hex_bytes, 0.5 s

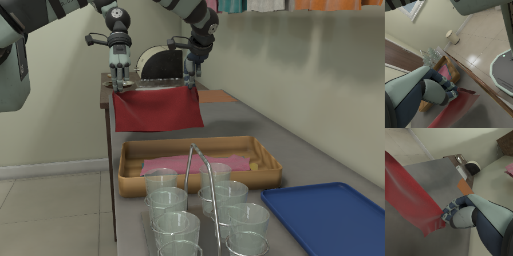R -3 189 1020, 0 100 0, -21 0 98, 0, tips 17 41 102, 19 52 104, 5 39 104, -8 36 47. L -202 187 971, 0 100 0, -21 0 98, 0, tips 12 -30 104, 18 -39 104, 5 -34 103, -8 -36 47. Base. Camera 342, 0 29 96, 100 0 0

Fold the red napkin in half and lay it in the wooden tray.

80381F802800800800FFF80080080080080080080080080080080080080381F803800800800FFF8008008008008008008008008008008008007F37CA7FF
